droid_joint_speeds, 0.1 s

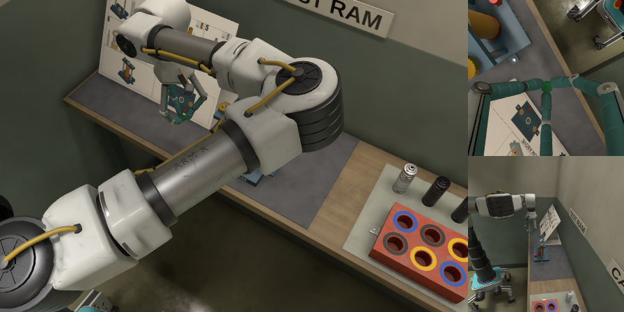R joints 108 47 -111 120 95 -77 -34, 518 -173 154, 1 0 -100, -25 97 -1, 12, tips 0 -11 199, 11 6 199, -11 7 199. Torso joints 424. Base. Camera -74 -487 938, 54 17 -82, 29 -96 0

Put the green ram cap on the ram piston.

[0.12, 0.34, 0.08, -0.14, 0.11, -0.24, -0.46, 1.00, 0.000, 0.000, 0.000, 0.000, 0.000, 0.000, 0.000, 0.000, 0.000, 0.000, 0.000, 0.000, 0.00]
